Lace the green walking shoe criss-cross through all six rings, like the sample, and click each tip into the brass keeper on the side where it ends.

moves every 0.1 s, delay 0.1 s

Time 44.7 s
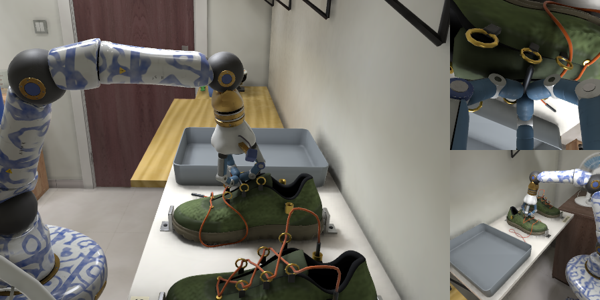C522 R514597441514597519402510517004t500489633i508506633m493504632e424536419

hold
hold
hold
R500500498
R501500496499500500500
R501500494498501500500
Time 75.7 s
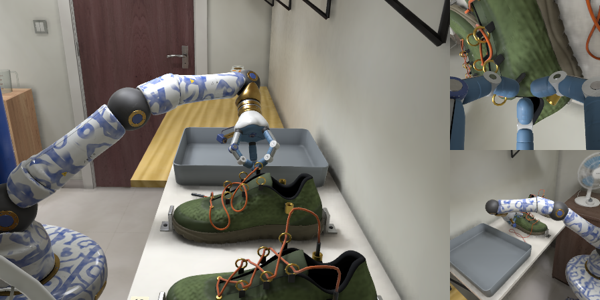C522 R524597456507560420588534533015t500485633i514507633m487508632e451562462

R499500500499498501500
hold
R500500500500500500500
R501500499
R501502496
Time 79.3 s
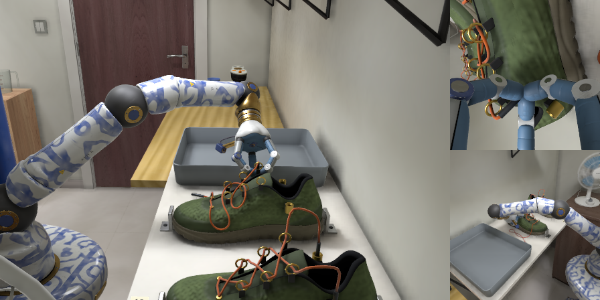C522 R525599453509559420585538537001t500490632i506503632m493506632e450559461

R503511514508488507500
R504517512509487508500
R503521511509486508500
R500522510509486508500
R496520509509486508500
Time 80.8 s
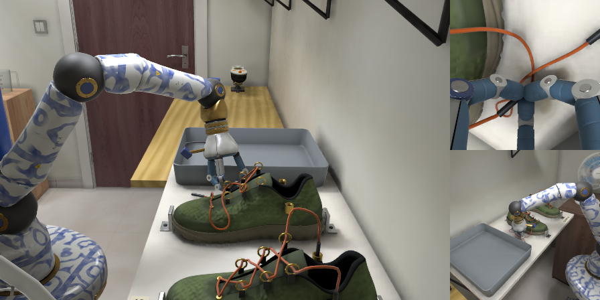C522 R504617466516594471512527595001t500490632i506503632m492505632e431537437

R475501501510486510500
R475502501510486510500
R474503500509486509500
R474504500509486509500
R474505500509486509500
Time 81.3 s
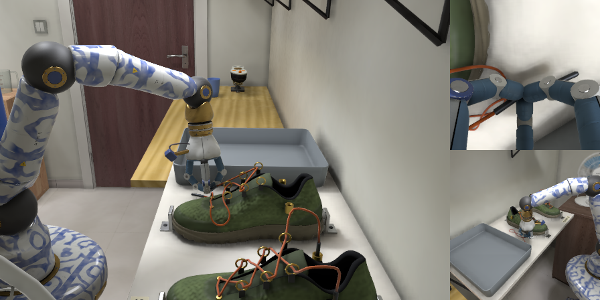C522 R491618466505599491484510598001t500490632i505503631m491504632e421532431

R474506500508487509500i494496494m509496494
R475507500507489508500
R478506500504494505500
R481506500
R485504501
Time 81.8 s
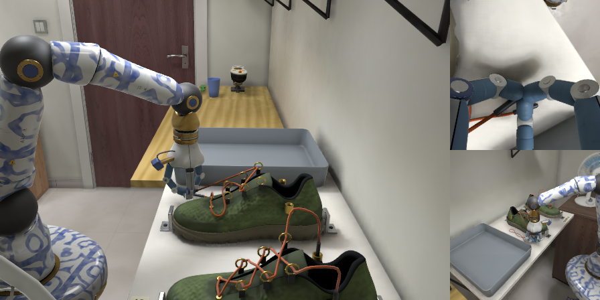C522 R479621466496600501468498595001t500490632i505503631m492505632e413530430

R491503500
R498503499
R502504498
R505507497
R507508497
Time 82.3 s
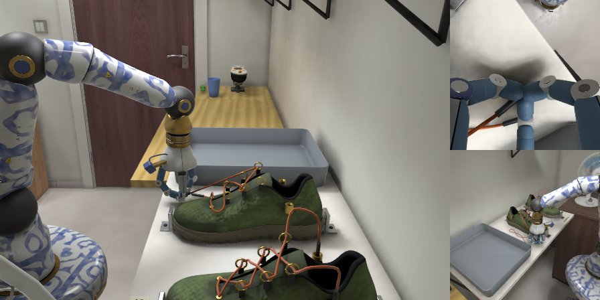C522 R477623466495600501468498595001t500490632i505503631m492505632e413530430

R506507498t500506495m508495495
R504505499
R502502499
hold
hold
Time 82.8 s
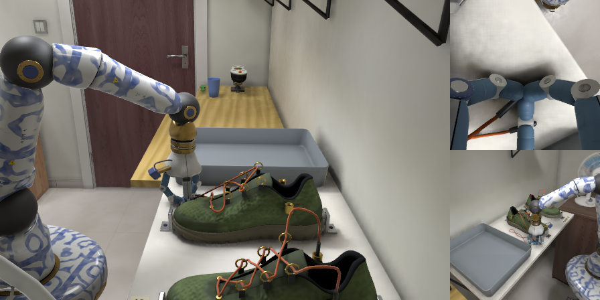C522 R479626465495600501468498595001t500490631i505503631m492505632e416531429

hold
Rt500503498i496498497m504498498
Rt500501500i499500500m501500500
R500500500t500499500i501500500m499500500
Rt500498500i502501500m498501500
Rt500497500
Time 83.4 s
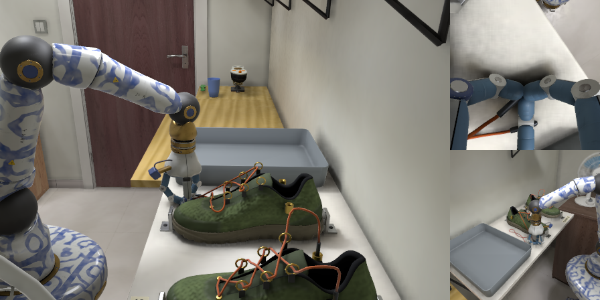C522 R479625465495600501468498595003t500489632i506503632m491506633e416531429

Rt500497500i503502500m497501500
Rt500495500i506504500m495502500
Ri506504501
Rt500499501
Rt500500501
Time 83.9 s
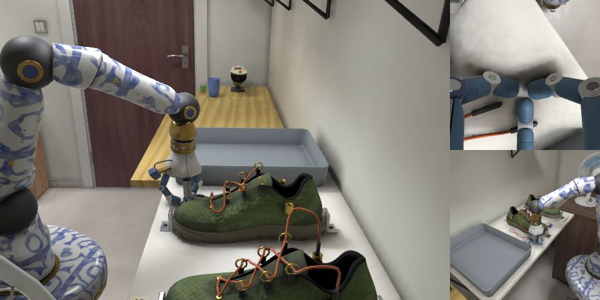C522 R479626465495600501468498595015t500483632i513507632m487508632e416531429

R500498500
R500495500
R501492500500503499500
R502490499500509498500
R503490499501514497500
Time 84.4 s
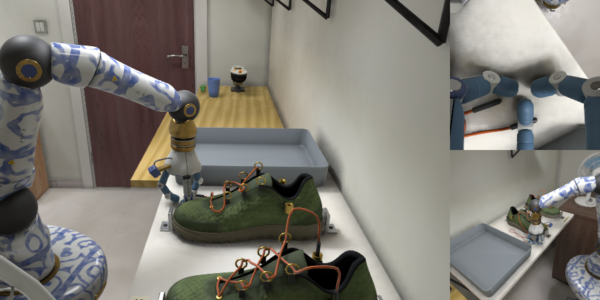C522 R480623465497600501474498597016t500484633i513508632m486508632e414530430

R504491499501516496500
R505492499500518496500
R506494499500519496500
R508496498501518496500
R508497498501518496500
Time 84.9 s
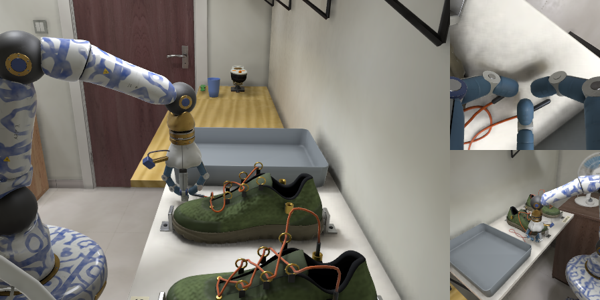C522 R483619464504600502504498600016t500484633i513508632m486508632e410529432

R509498498501519496500
R509499498500519495500
R509501498500518495500
R509502498501518496500
R509502499501518496500
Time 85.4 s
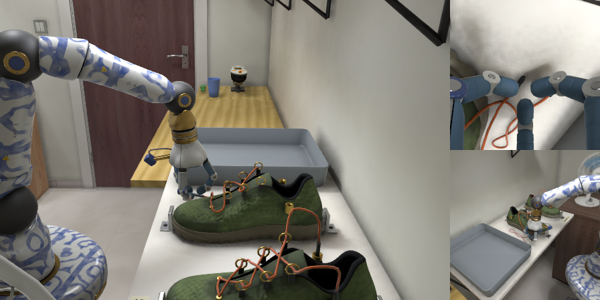C522 R488619463512599500537496593016t500484633i513508632m486508632e410529433

R507501499500518496500
R505501499500517496500
R503501499501515496500
R502501499501511497500
R501500500500505498500
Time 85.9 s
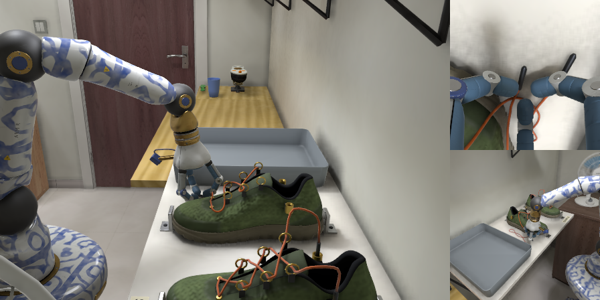C522 R491620463518598497563491577016t500484633i513508632m486508632e410529434

hold
hold
hold
R502499499500504499500
R506499497499509497500
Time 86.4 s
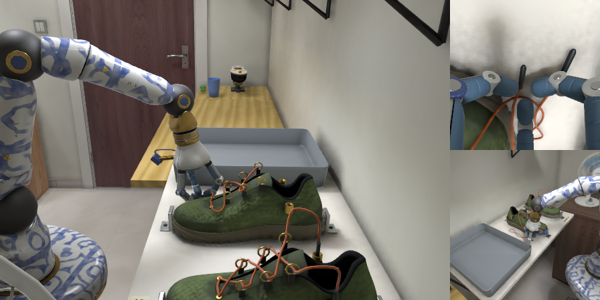C522 R492620463520598495567490574016t500484633i513508632m486508632e410529434

R511499494498511496500
R514499493498512495500
R512499494499511495500
R508499496499509496500
R503500498499506497500
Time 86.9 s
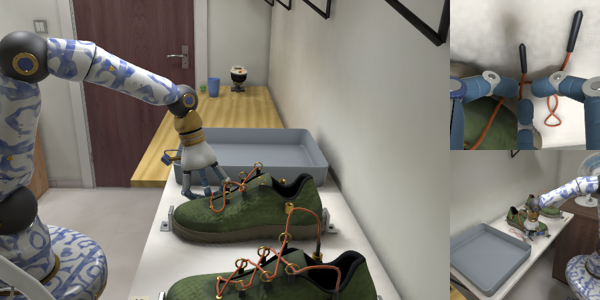C522 R498619459526596488580486558016t500484633i513508632m486508632e412529434

R501500499
hold
hold
R500505500500499500500
R500509500
R500512500501499500500
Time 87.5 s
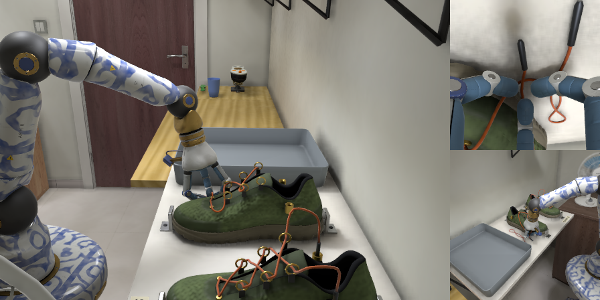C522 R498621459527596487580485558016t500484633i513508632m486508632e413530434

R500512500501499500500
R500509500500499500500
R500506500500499500500
R500503500500499500500
hold
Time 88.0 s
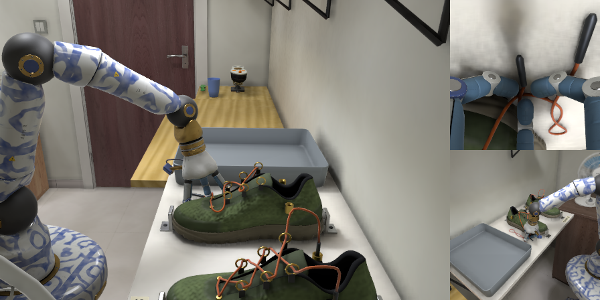C522 R498625459527596489579485559016t500484632i513508632m486508632e415530434

Ri501500501
Rt500502501i499499501m502498500
Rt500504501i497497501m504497500
hold
Rt500504501i497497501m504498500
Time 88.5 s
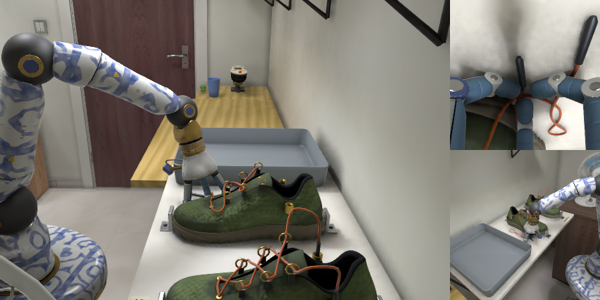C522 R498625459527596489579485560010t500488632i510507632m488507633e415530434

Rt500504501i496497501m504498500
Rt500501501m504498500
Rt500498500i496497500m504497500
Ri495496500m505497500
Rm505497500
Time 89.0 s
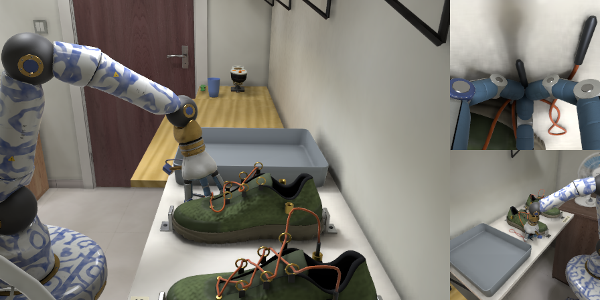C522 R498625460527596489579485560002t500489632i507505633m493503633e415530434

Ri495497499m506497499
Ri495496499
Rt500502499i497498497m505499496
Rt500504498i494496495m507498494
hold
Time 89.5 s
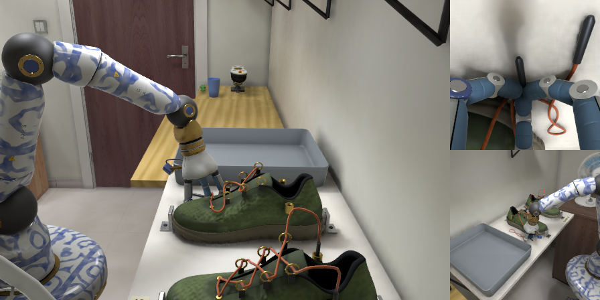C522 R498625460527596489579485560000t500489632i506503633m494501634e415530434

Rt500504498
R501498499
R501494500
R500487502
R499481504i494497496
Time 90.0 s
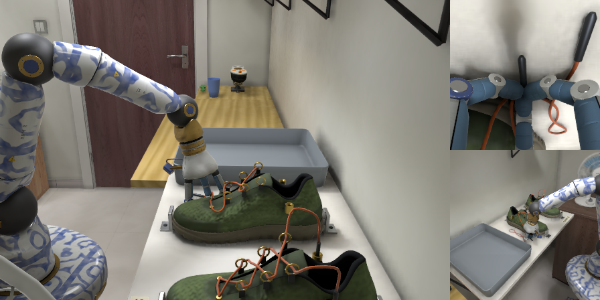C522 R498622460527596489579485560000t500489632i506503633m495502634e414530434

R500478506t500502499i495498497m506498496
R500478507
R500479508
R500480507
R500485505
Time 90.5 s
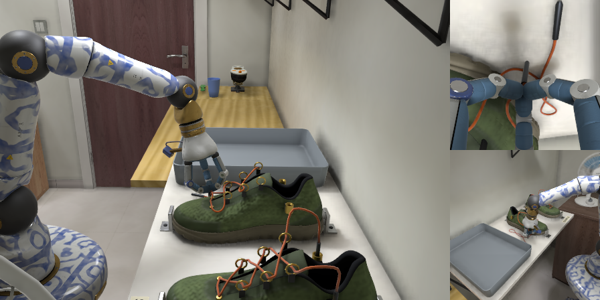C522 R498611463527596489579485560000t500489632i506503633m494502634e411529435

R500491503
R500496501
hold
hold
hold
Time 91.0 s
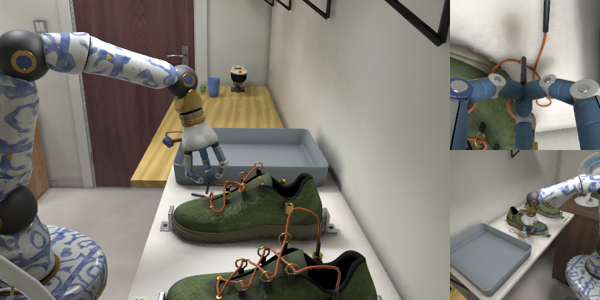C522 R498609464527596489579485560000t500489632i506503633m494502634e410529436

R495498504
R489496508500499501500
R482493514
R477492518500499501500
R474491520501499502500
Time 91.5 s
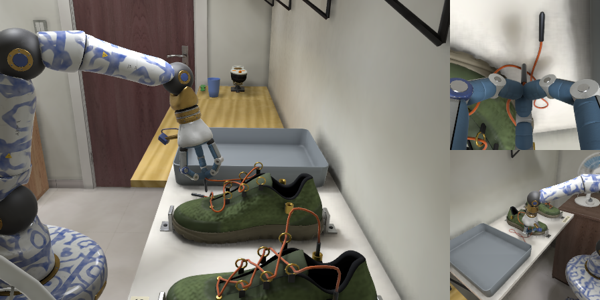C522 R492607469526596489578486560000t500489632i506503633m494502634e405528437

R474491519501499502500
R475491518i494497496
R476492517500499502500
R480493515501499502500t500502498m507498495
R485494512501499501500t500503498i493497495m508498494
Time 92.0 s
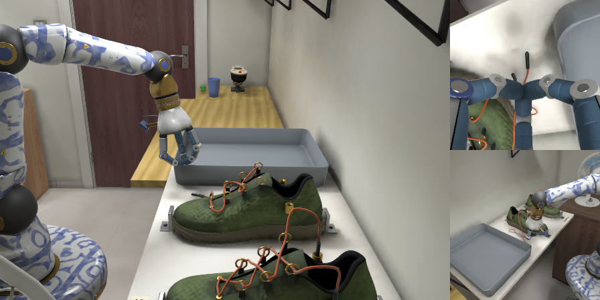C522 R478601479524597491578487562000t500490632i506502633m494501634e397527439

R489496508500499501500i492497495m508497494
R493498505500499501500t500504498m509497494
R497499502501499501500t500504497i491496494m509497493
Rt500503499i493497496m508498495
Rt500501500i496499498m504499497
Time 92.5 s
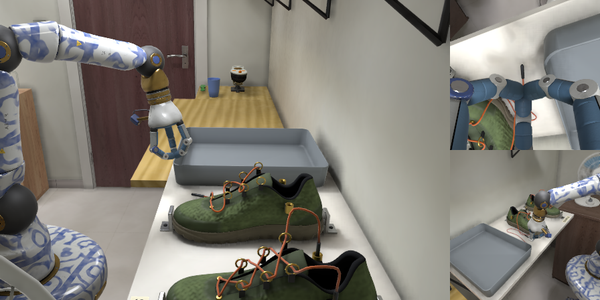C522 R475600482523597492577488563000t500490632i505502633m494501634e395526440

hold
R501500500t500501499i497499497
R505502497499501500500t500500499i500500498m501501497
R510506492498502499500t500497500i505503499m495504498
R518510486498503498500t500495501i508505500m492506499
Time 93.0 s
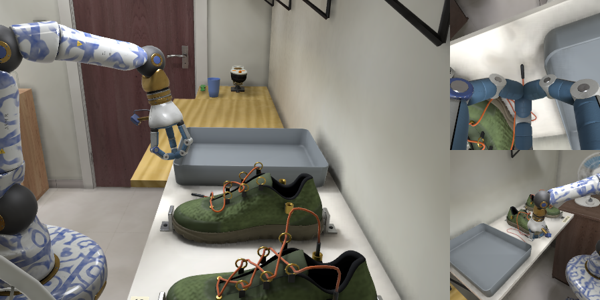C522 R477602480523597490578488562002t500489632i507503632m493503632e397527439

R523514482499503498500i508505500
R528516478499504498500i505503500
R531518476498504498500t500499500
R531518476498503497500
R530518476498503497500i499500500
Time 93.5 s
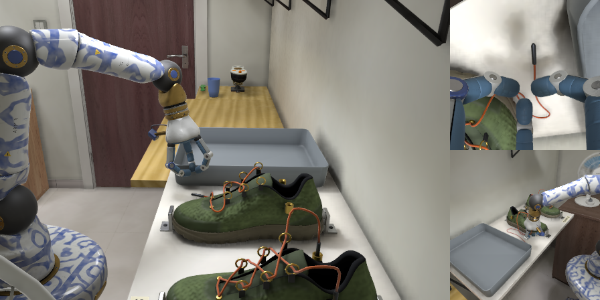C522 R490610470525596486581488558016t500485633i514508632m486507633e408528437

R526516478498503497500e523506491
R522513482498503498500m501500500e519506492
R516509487498503498500
R510506493499503498500
R505502497
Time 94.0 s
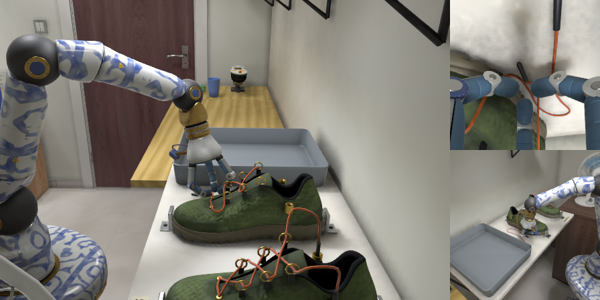C522 R502617460527594481583487553015t500484633i514508632m486508633e417531434

hold
hold
hold
R499504499499500499500
R498508499
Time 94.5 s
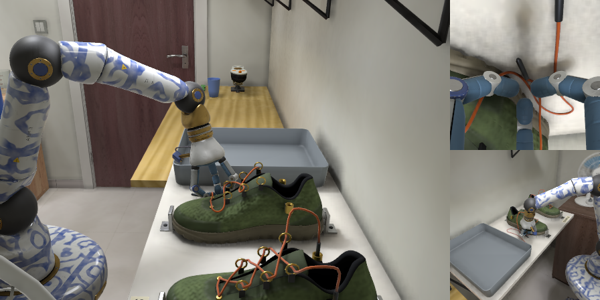C522 R503618460528594481584486553015t500484633i514508632m486507633e418531434

R497510499499500498500
R497512499499499498500
R498511498499499498500
R499511499500500498500
R499508499500500498500
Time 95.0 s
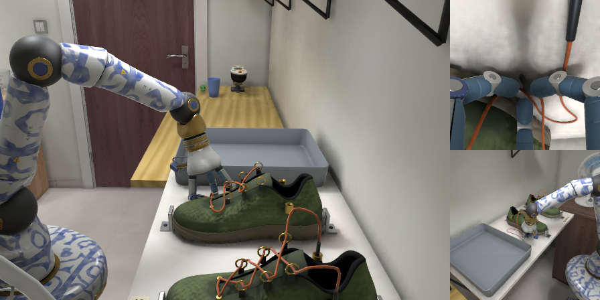C522 R502624459532593480583483553015t500484633i514508632m486507633e417531435

R500505499
R500502500499500499500
R500502500i500500501
hold
Rt500502500i499499501m502499500
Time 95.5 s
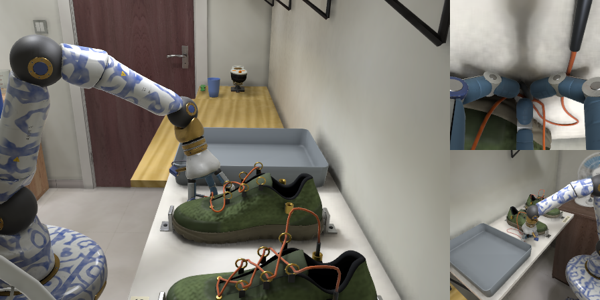C522 R502625459533592479583483554014t500485632i512508632m487507633e417531435

Rt500504500i497498501m504498500
Rm504498500
Rt500504501i497498501m504498500
Rt500499500i501500500m504498500
Rt500499500i501500500m504498500
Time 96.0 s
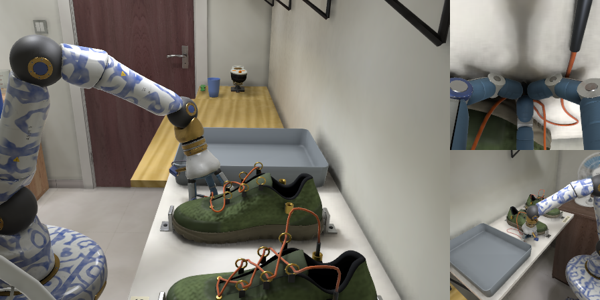C522 R501625459533592479583482554006t500489633i509506633m491505632e417531435

Rm504498501
Rm503498501
Rm501499501
Rt500503498i497498498m501499499
Rt500506497i493496496m504498497
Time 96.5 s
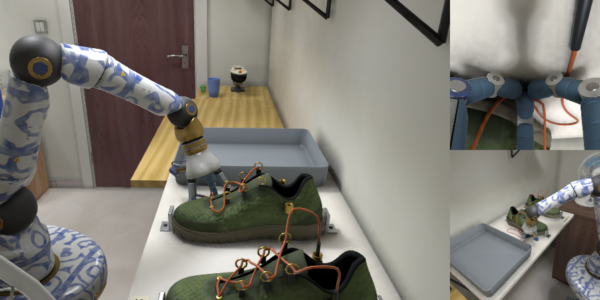C522 R502625459533592479583482554004t500488632i510506632m495503631e417531435

Rt500507496i491495494m506496496
R500501500i491494494
R499498501
R498494503m504497497
R494489506i492494494m503498498
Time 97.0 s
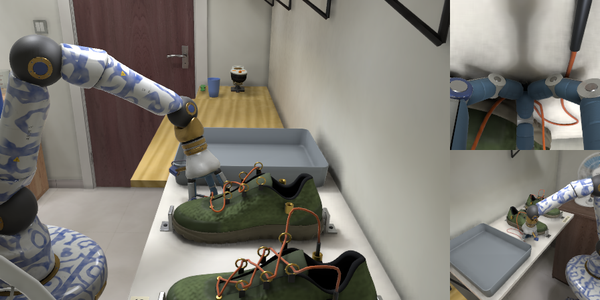C522 R501624460533592479583483554001t500489632i509507632m497502630e417531435

R492486509t500505497i494495495
R492488508
R495492506
R497496503
hold
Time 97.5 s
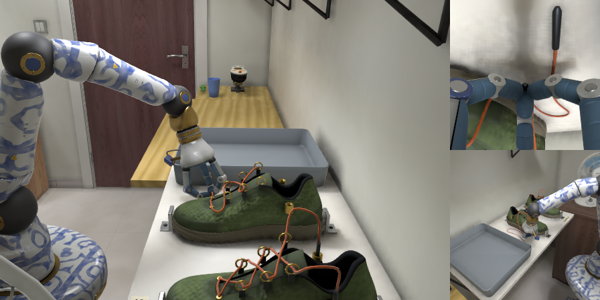C522 R498619463533592479583483554002t500489632i509507632m496502630e413530437

hold
hold
R496494503
R491489507501501501500
R483483513i495494495m503499498
R478480518501502501500
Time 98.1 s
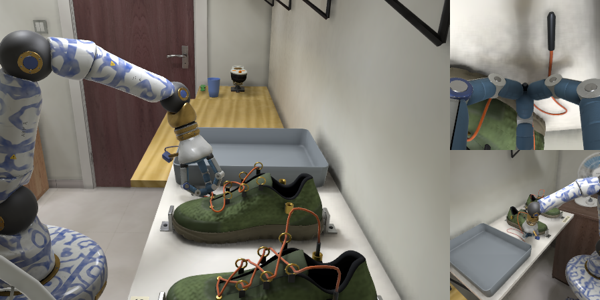C522 R495616465532592479583483553002t500489632i509507632m496502630e409529437

R475481521501502501500
R474483521501501501500i494493494m504498497
R473486522501501501500t500506496i493493494m505497497
R472488523501502501500t500507495i492492493m505497496
R475491521501502501500i492493493
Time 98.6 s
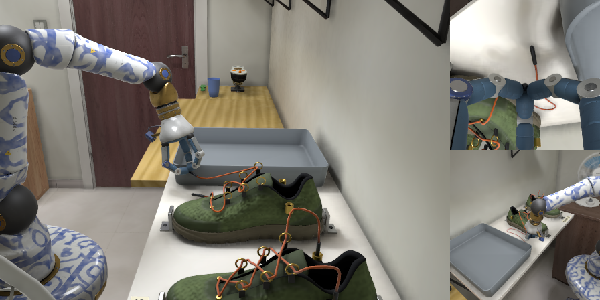C522 R481606477531593480585483550001t500489633i509506632m497502630e399527440

R477494519t500506496i493493494m504498498
R479496516501501501500t500507495m505498497
R483497514502502501500i493492493m505497497
R488498510t500508495i492492493m506497497
R492499507501501502500
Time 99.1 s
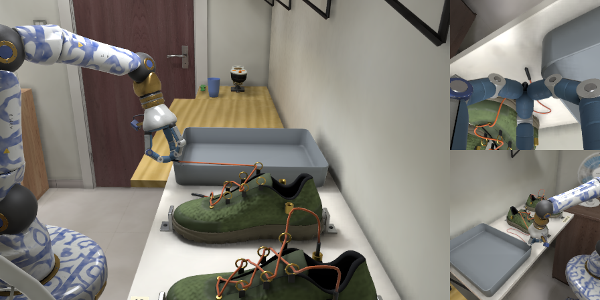C522 R471603485530594481586482547001t500489633i509506633m497502630e395527441

hold
hold
hold
R501501496500498500500
R504503490501497501500
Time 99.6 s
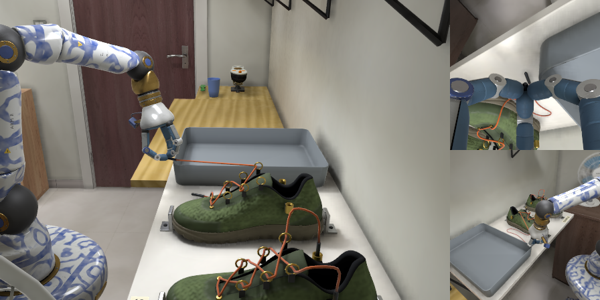C522 R470603486528594481587483547001t500489633i509507633m496502630e395527441

R508506482501496502500t500508494i493490492
R513509475501495502500t500506495i495492494m503499498
R514513473501495501500
R513516475501495501500i495493495m503498498
R512519479500495501500m504498497
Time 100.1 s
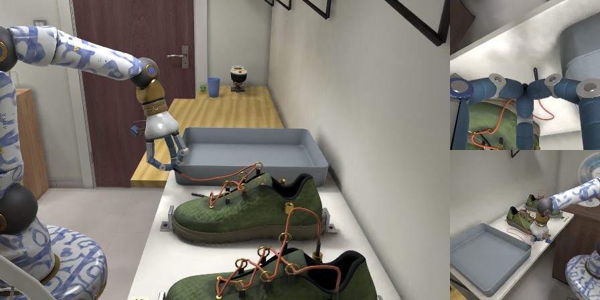C522 R476609474527595486583485554001t500489633i509506633m497502630e393526439

R512522481500495501500
R511523484501495501500
R510522487501495502500t500507495i494492494
R508520491501495502500i493492493m505497496
R506517494501495501500t500506495i495493495m503498497
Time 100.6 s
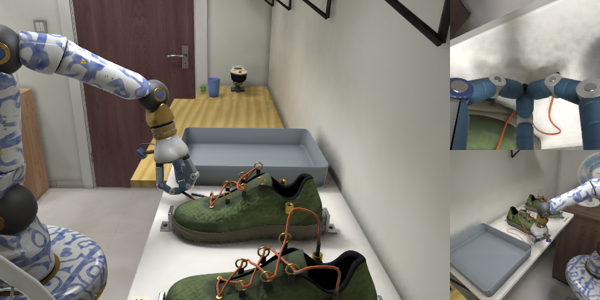C522 R481620466525596489578486561001t500489633i509506633m497502630e399527438

R503512496500496501500
R502508498500497501500m503499498
hold
R500501500501499500500
Rt500507495i493493494m503498499
